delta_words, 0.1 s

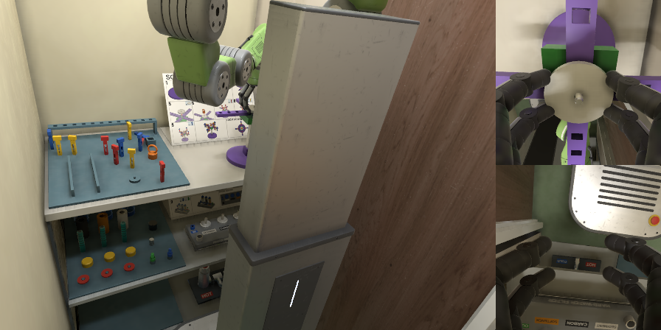R 177 804 937, 10 98 -18, -80 -3 -60, 50, tips 18 -33 147, 18 33 147, -18 33 147, -18 -33 147. L 79 405 1163, 0 100 0, 91 0 41, 48, tips 19 32 146, 18 -33 146, -18 -31 146, -18 33 146. Base. Camera 1469, 6 49 87, 99 -13 0

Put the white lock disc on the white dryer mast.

R right 0 tipaway 0 open 1i500500500m500500500r500499500 L down 6 tipaway 0 close 15t500482495i500529490m500526492r500471492 B500500500
